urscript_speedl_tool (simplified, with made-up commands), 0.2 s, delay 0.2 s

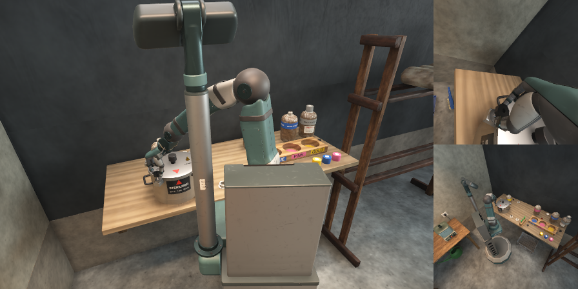R -276 571 855, 0 100 0, -86 0 51, 14, tips 14 28 124, 15 68 125, 7 45 63. Base. Camera 762, -2 46 89, 100 4 0

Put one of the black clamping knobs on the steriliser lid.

speedl(in_tool([-0.001, 0.002, 0.023, 0.00, 0.00, 0.00]), a=5)
rq_move(255)
set_thumb([0.000, 0.000, 0.000])
set_index([0.000, 0.000, 0.000])
set_middle([0.000, 0.000, 0.000])
set_base([0.000, 0.000, 0.00])
